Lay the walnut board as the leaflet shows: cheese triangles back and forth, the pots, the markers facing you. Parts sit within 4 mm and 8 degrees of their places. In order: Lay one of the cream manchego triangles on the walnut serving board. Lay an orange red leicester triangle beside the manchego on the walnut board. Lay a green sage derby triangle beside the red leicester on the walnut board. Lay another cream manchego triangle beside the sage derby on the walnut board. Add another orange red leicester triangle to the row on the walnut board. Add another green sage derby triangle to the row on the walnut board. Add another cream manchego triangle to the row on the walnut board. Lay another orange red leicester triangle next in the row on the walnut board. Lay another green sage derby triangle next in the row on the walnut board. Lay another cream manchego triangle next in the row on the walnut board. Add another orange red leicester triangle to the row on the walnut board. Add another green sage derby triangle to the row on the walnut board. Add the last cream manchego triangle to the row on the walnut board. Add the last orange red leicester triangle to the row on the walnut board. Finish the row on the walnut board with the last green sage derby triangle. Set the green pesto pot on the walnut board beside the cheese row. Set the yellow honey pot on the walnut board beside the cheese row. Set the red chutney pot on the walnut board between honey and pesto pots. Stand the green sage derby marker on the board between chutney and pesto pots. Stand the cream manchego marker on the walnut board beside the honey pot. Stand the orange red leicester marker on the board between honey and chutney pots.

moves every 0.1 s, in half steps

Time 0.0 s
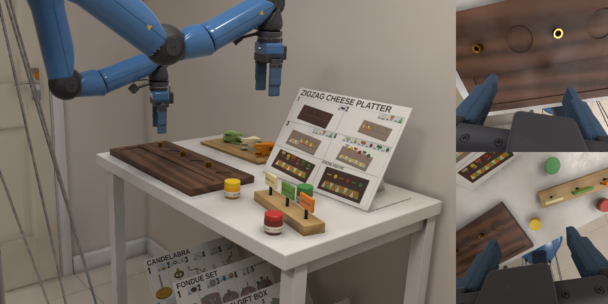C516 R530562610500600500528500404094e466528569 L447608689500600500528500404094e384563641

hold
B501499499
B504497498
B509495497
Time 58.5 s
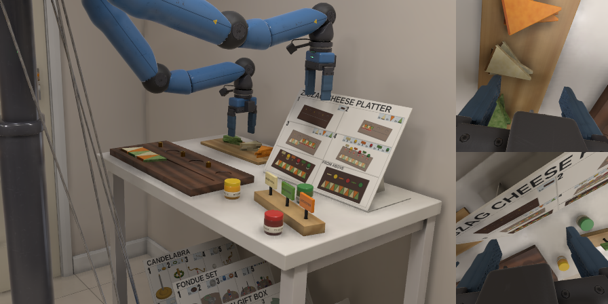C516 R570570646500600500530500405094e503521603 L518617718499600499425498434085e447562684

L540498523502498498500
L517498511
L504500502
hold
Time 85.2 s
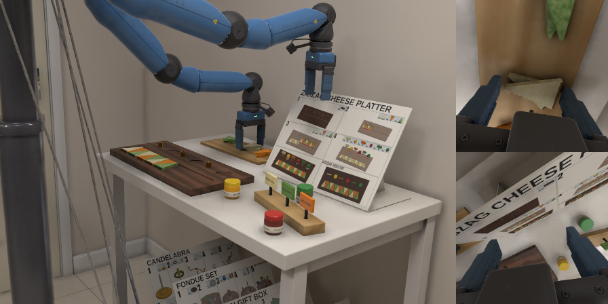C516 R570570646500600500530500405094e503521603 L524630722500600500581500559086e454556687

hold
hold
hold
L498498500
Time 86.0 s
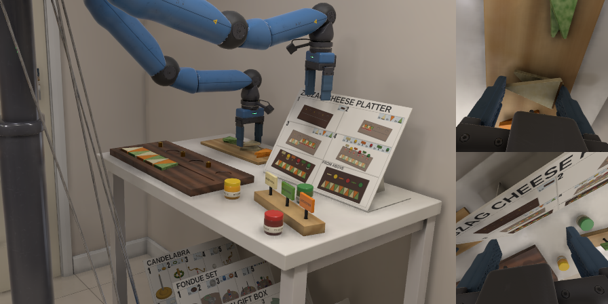C516 R570570646500600500530500405094e503520603 L523626720500600500581500559072e452558686

L459476455
L439488434500498500500
L424498415
L415502405
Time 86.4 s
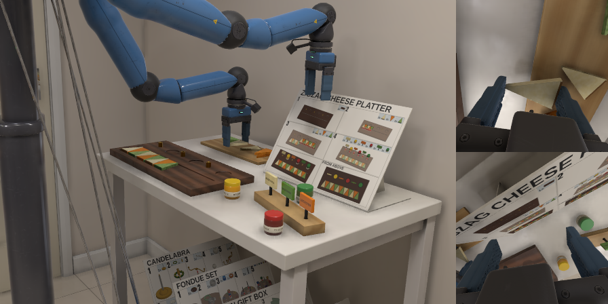C516 R570570646500600500530500405094e503520603 L509624704501600501581499559072e437569676

L411504402
L409504400
L411504400498498502500
L411502400
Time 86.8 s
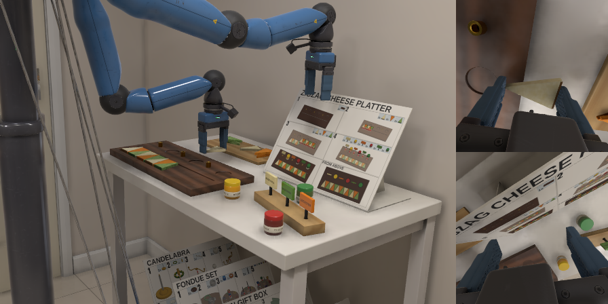C516 R570570646500600500530500405094e503520603 L490624683500600501580499560072e416578664

L409502400
L409502400
L413500402
L420500409498498500500
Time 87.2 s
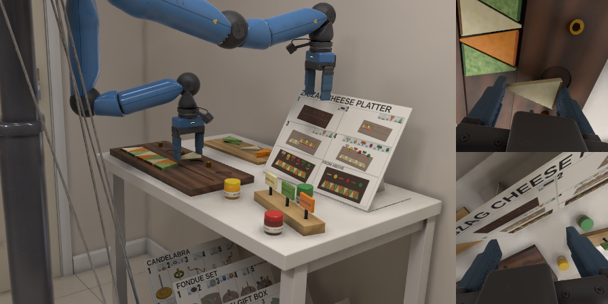C516 R570570646500600500530500405094e503520603 L470624661500600501580499560072e394579660

L435502428
L452502447
L472500466
L487500483
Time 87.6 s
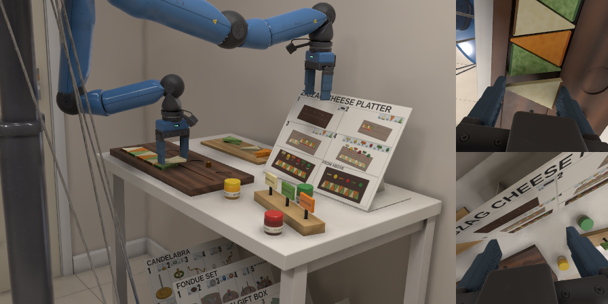C516 R570570646500600500530500405094e503520603 L461624651500600500579499561072e383578662

L496500494
L498502498
hold
hold
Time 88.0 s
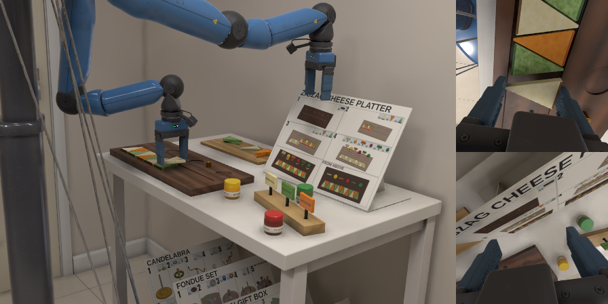C516 R570570646500600500530500405094e503521603 L461624651500600500579500561072e383578662

L500506498
L500514498
L500516500
L500516500
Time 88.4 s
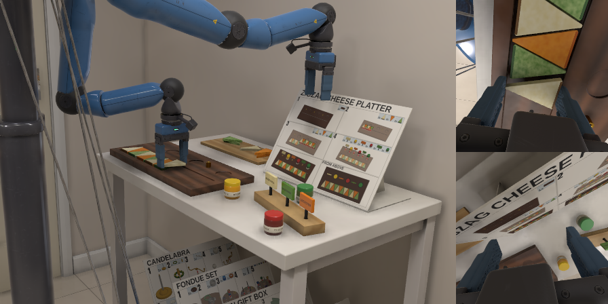C516 R570570646500600500530500405094e503521603 L461627651500600500579500561072e383578662

L500514502
L498510504
L498506502
L498502500500500500513
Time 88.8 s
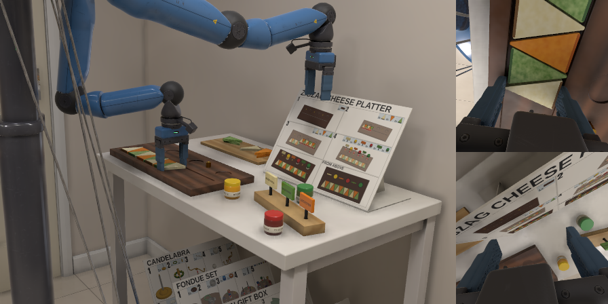C516 R570570646500600500530500405094e503521603 L461629651500600500579500561072e382578662

L500500500
hold
hold
hold
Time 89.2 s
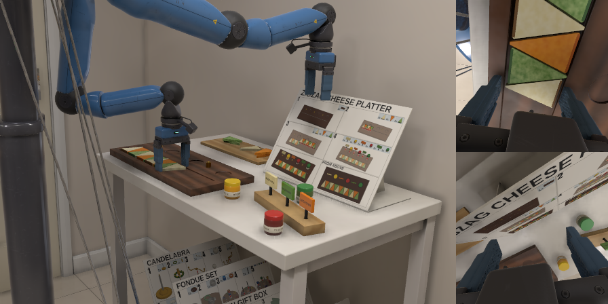C516 R570570646500600500530500405094e503521603 L461629651500600500579500561085e382578662

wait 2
L500494500
L502488502500504500500
L509478507500510500500
L519470513500520500500
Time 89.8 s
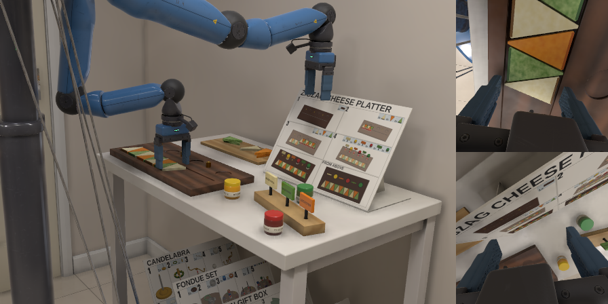C516 R570570646500600500530500405094e503521603 L462627652500600500582500558085e383578662

L536476524500540500500
L555486536502558500500
L573494549502576500500
L586496558500590500500
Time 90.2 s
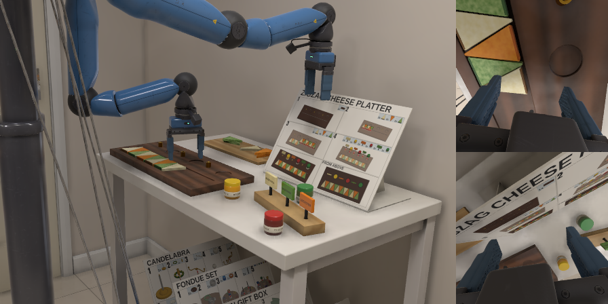C516 R570570646500600500530500405094e503521603 L473623660500600500598500519085e395580660

L591496564500598500500
L593494564502600500500
L593492564502600500500
L593492564500602500500
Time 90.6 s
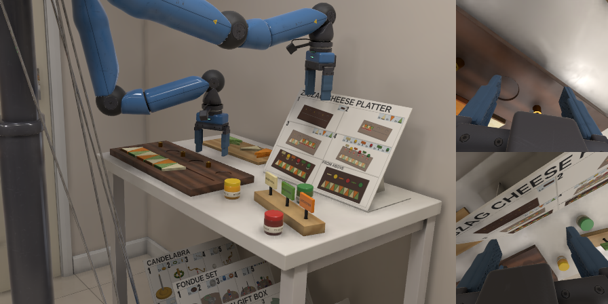C516 R570570646500600500530500405094e503521603 L494622674500600500585500447085e416578662

L593492564500602498500
L595490564502600498500
L595490564502600498500
L592490562500600498500
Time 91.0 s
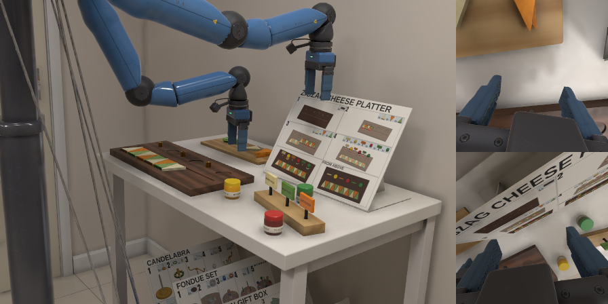C516 R570570646500600500530500405094e503521603 L514621688500600500524500403085e437570669

L586492558500594500500
L578494551502586498500
L561494542502568498500
L544496529502548498500
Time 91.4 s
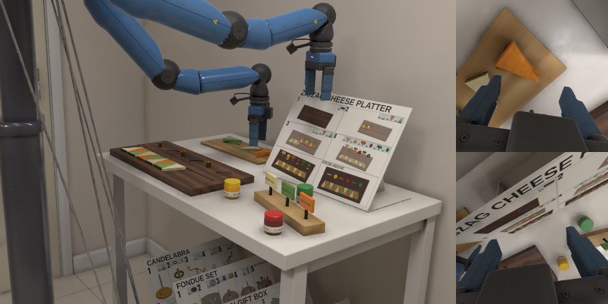C516 R570570646500600500530500405094e503521603 L531619700500600499461499408085e455558677

L525496516502528498500
L511498507500514498500
L504498502
L500500498500500500500
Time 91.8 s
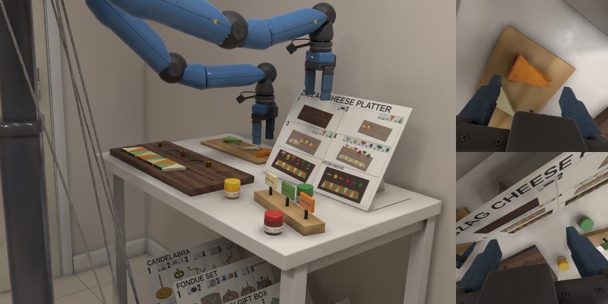C516 R570570646500600500530500405094e503521603 L535619702500600499448500414085e459554679

L500500498
hold
L500500500500502500500
L500506500500508500500
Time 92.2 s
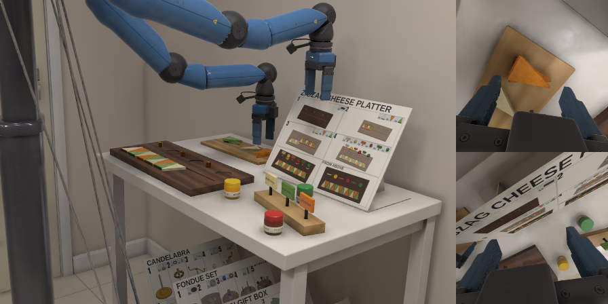C516 R570570646500600500530500405094e503521603 L535619702500600500448500414085e459554679

L500514500502518500500
L500522500502532500500
L500528500500544500500
L500528500500538500500
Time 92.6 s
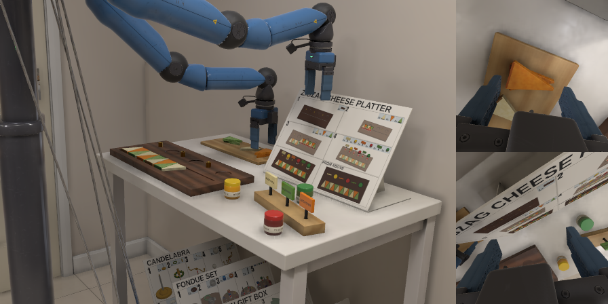C516 R570570646500600500530500405094e503521603 L535624702500600500430500429085e460553679

L500526500500524500500
L500520500500512500500
L500514500
L500508500
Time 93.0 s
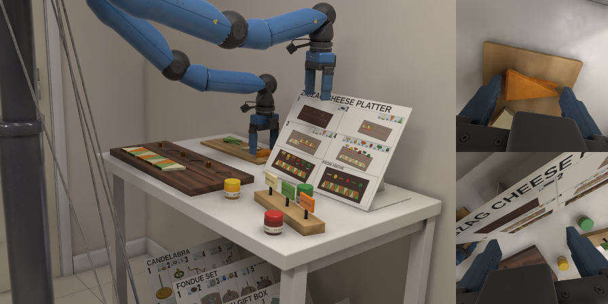C516 R570570646500600500530500405094e503521603 L535629702500600500422500437085e461552679

L500504498502498500486
hold
L498500500500500500500
hold
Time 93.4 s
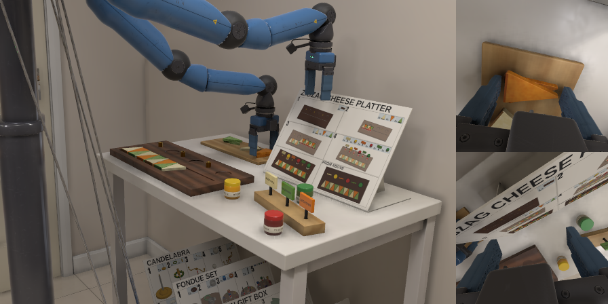C516 R570570646500600500530500405094e503521603 L535629702500600501423500437081e461552679

hold
hold
L500498500
L500494500
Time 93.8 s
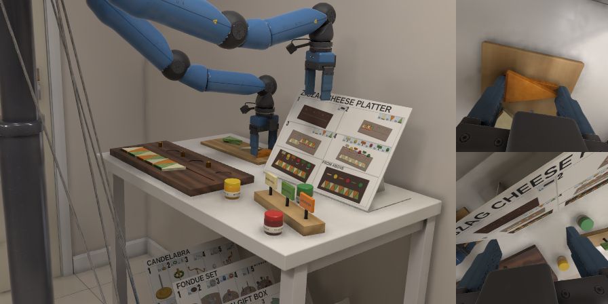C516 R570570646500600500530500405094e503521603 L535629702500600501423500437072e461552679

L498486498
L494472494500494500500
L487460491500486500500
L479464481500470500500
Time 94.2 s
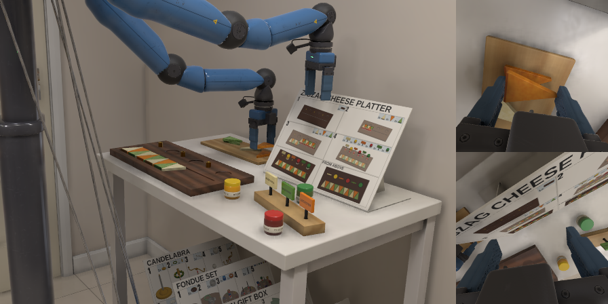C516 R570570646500600500530500405094e503520603 L533623701500600501428500431072e458555678

L466476472500456500500
L451490461500440500500
L441498452500424500500
L432500444500414500500
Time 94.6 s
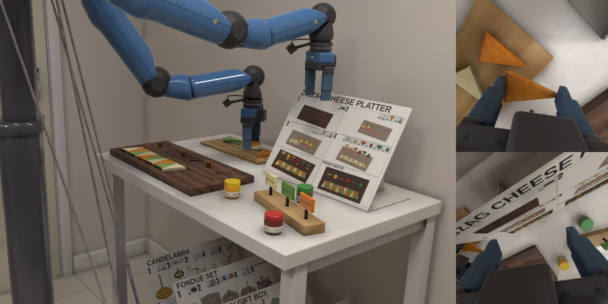C516 R570570646500600500530500405094e503520603 L522620692500600501470501405072e447565672

L428500441498408500500
L426502439498404500500
L426502439498404502500
L426502439498404502500
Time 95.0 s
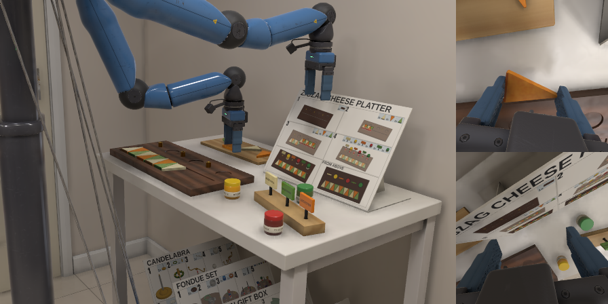C516 R570570646500600500530500405094e503520603 L506620679500600500541500409072e430574666

L426500439500404500500
L426500439500404500500
L426500439498404502500
L428502439498404500500
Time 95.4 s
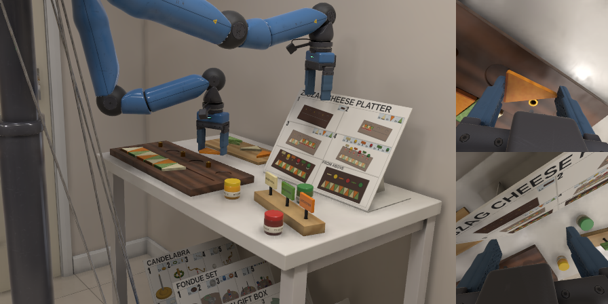C516 R570570646500600500530500405094e503520603 L490620665500600500592500460072e414578661

L428502441498406500500
L428502441498408500500
L430502443498410502500
L438506450498418502500
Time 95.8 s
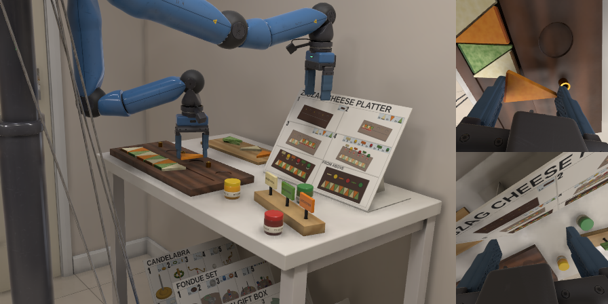C516 R570570646500600500530500405094e503520603 L474621653500600500596500527072e399580660

L449512457500430500500
L462514469500448500500
L472512478498466500500
L485510487498480500500
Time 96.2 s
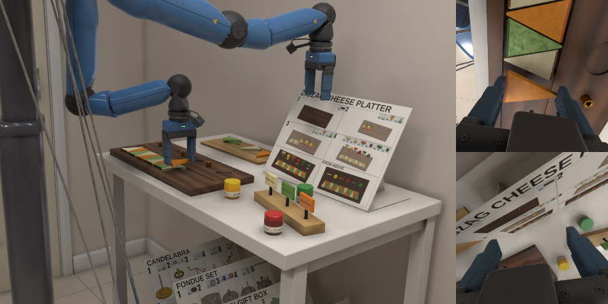C516 R570570646500600500530500405094e503520603 L467624646500600500581500559072e390579661

L494506494
L498502498500498500500
hold
hold
L500506502500500502500
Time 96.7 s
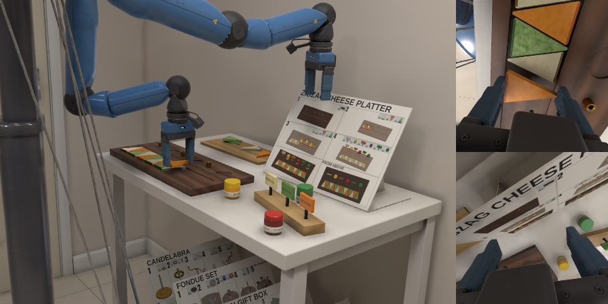C516 R570570646500600500530500405094e503521603 L466624646500600500580500560072e389579662

L500514502
L500518500
L498516500
L496512502
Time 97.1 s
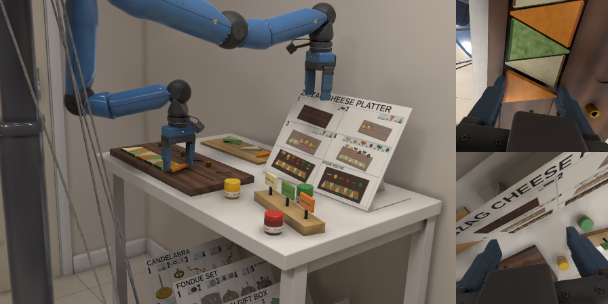C516 R570570646500600500530500405094e503521603 L466628646499600500580501560072e389579662

L496510502
hold
L498502500500500500513
hold
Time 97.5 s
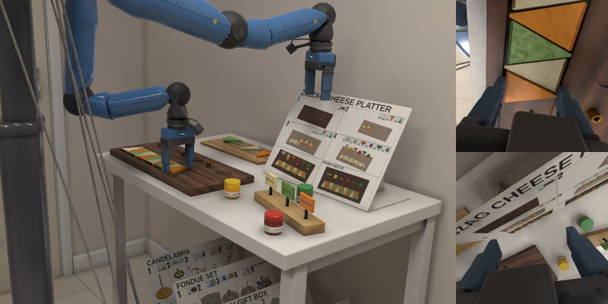C516 R570570646500600500530500405094e503521603 L466629646499600500580501560072e388579662

hold
L500500500
hold
L500494500
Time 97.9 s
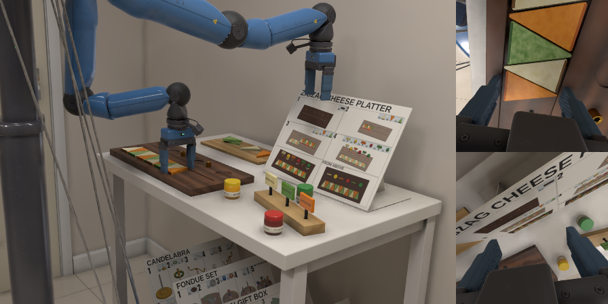C516 R570570646500600500530500405094e503521603 L466629647499600500580501560085e388579662

L500488502
L505478512500504500500
L512470525500512500500
L523476549500522500500
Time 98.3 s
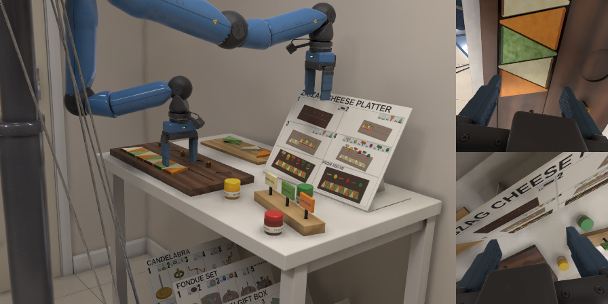C516 R570570646500600500530500405094e503521603 L468624651499600500583501555085e389579661

L533486572500532500500
L543494595502542500500
L552496613502548500500
L556496622502552500500
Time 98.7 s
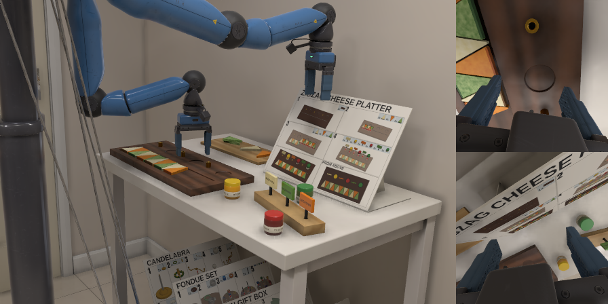C516 R570570646500600500530500405094e503521603 L478623672499600500597501526085e399580660

L557496624502554500500
L557494626502556500500
L557492626502556500500
L557492626502556500500
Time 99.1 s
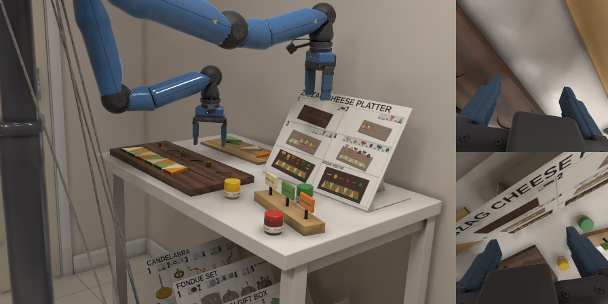C516 R570570646500600500530500405094e503521603 L490622700499600500599501484085e416578667

L557490626502556500500
L557490624502554500500
L559492624502554498500
L554492617500552498500
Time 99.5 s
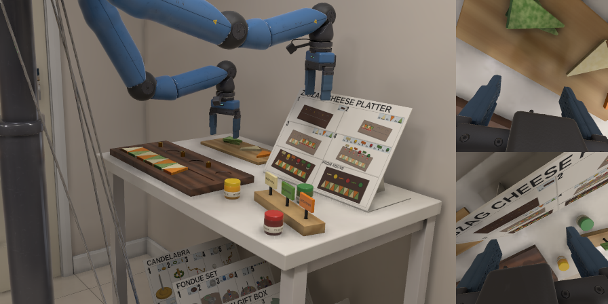C516 R570570646500600500530500405094e503521603 L503620727500600500584500445085e434570682

L547492605502546500500
L538494582502536500500
L528494558502526498500
L516496533502516498500
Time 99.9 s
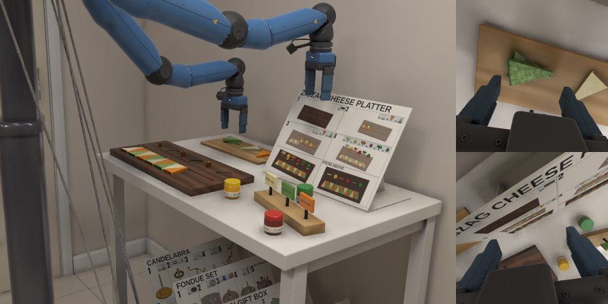C516 R570570646500600500530500405094e503521603 L510619744500600500568500426085e446558695

L507498516
L502498506502502500500
hold
L500500500500500500500
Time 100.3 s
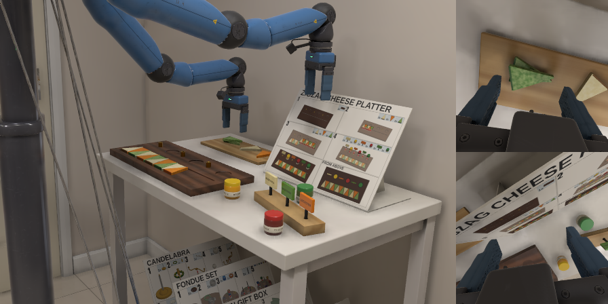C516 R570570646500600500530500405094e503521603 L511619745500600501566501425085e447557696

hold
hold
L500506498500496500500
L500514498500488500500
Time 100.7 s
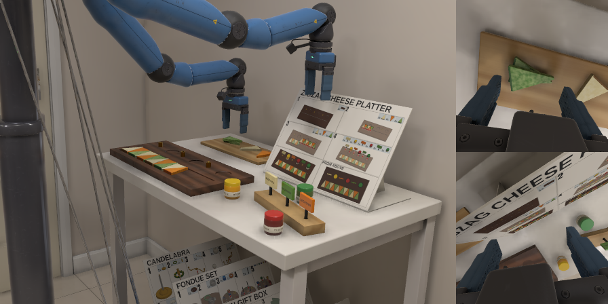C516 R570570646500600500530500405094e503521603 L511620745500600500568500427085e447557696

L500522498500478500500
L498528500500472500500
L500528500500476500500
L500526500500484500500
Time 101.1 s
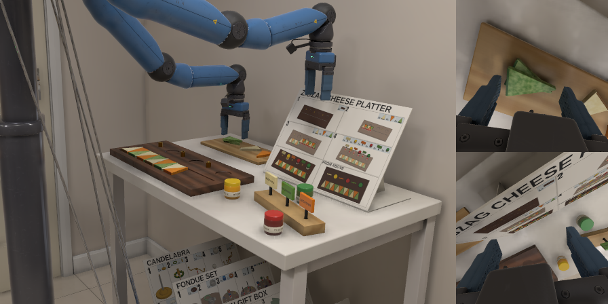C516 R570570646500600500530500405094e503521603 L511626745499600500580501440085e448556697

L500520498
L500514500
L500508500
L498502500500500498486
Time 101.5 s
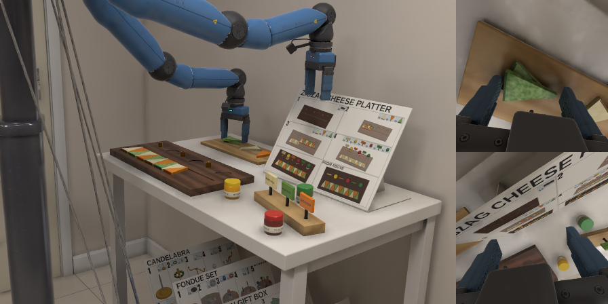C516 R570570646500600500530500405094e503521603 L511629745500600500581500441085e448555697

hold
L500500500500500500500
hold
hold
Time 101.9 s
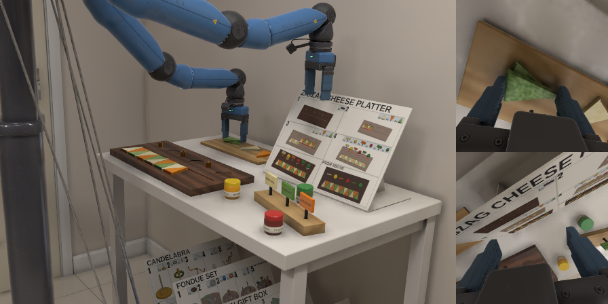C516 R570570646500600500530500405094e503521603 L511629745500600500581500441072e448555697

hold
L500498500
L498494498
L498486496
L495472490500506500500
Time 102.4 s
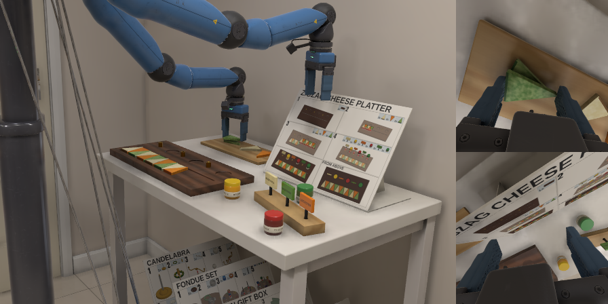C516 R570570646500600500530500405094e503521603 L510627744500600500581500441072e447556697

L491460479500512500500
L483466457500520500500
L476476436500532500500
L466490412500544500500
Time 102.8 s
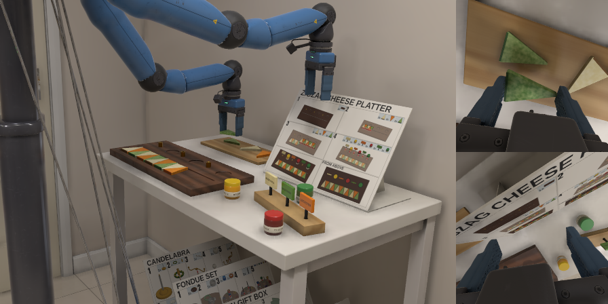C516 R570570646500600500530500405094e503520603 L506620733501600501567500426072e441563689

L459498397500552502500
L456500385500558502500
L454500377498562500500
L452502377498564500500
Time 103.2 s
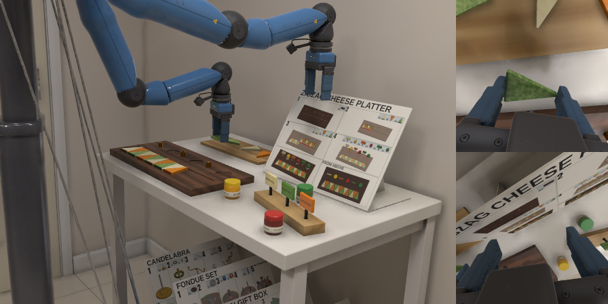C516 R570570646500600500530500405094e503520603 L496620708501600500529500404072e427574674

L452502377500564502500
L454502377500562502500
L452502377498562502500
L452502377498562500500
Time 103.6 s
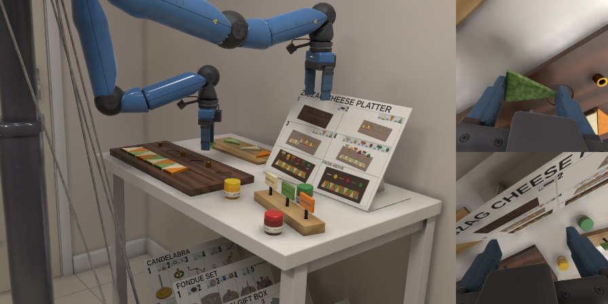C516 R570570646500600500530500405094e503520603 L486620681500600501482501402072e412579663

L451502375498564500500
L454502377498564502500
L454502381498560502500
L457506391498556500500
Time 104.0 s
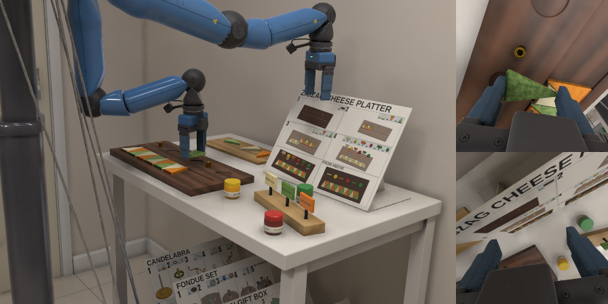C516 R570570646500600500530500405094e503520603 L476620655500600501440501420072e399580660

L463512404498550500500
L473514428498538500500
L481514449498526500500
L488512469498514500500
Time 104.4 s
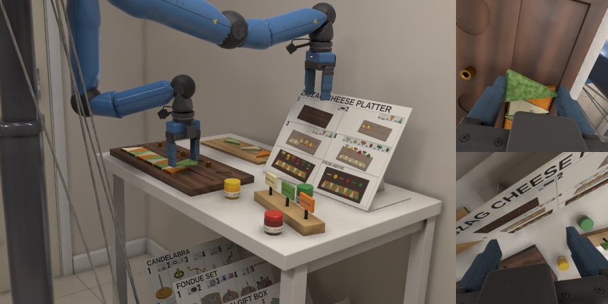C516 R570570646500600500530500405094e503520603 L470623641501600500422501438072e394580661

L495508484498506500500
hold
L500500498500502500500
hold
